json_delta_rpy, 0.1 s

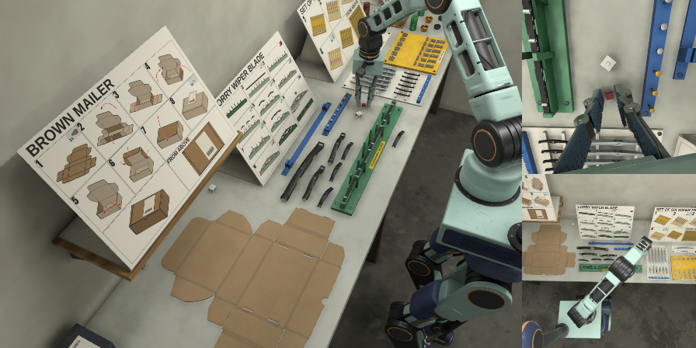R 453 -376 884, 0 0 -100, 96 27 0, 22. Base. Camera 122 910 1926, 35 -58 -73, -89 -45 -7

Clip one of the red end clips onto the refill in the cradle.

{"arm": {"position": {"x": -0.3, "y": 0.0, "z": -3.5}}}
